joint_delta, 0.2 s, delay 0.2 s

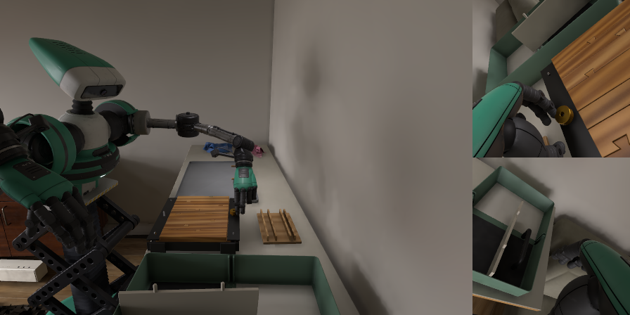R joints 17 65 44 105 71 -106 -2, 402 -523 297, -1 0 -100, 100 -1 -1, 96, tips 15 -12 123, 21 106 124, 4 106 125, -13 107 122, -28 104 102. L joints 98 16 -94 56 118 -58 -49, 626 -21 112, 1 0 -100, -18 98 -1, 31, tips 13 -25 124, 23 -73 126, 6 -69 125, -10 -41 66, -21 -39 60. Torso joints 205. Base. Camera 767 -883 566, -17 94 -30, 98 18 0

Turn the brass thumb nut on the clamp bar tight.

R502503500501502498503500t500500500i500500500r500500500 L525573470669474548592498t501500500i501506499m500500500l500500500 T499 B500500500
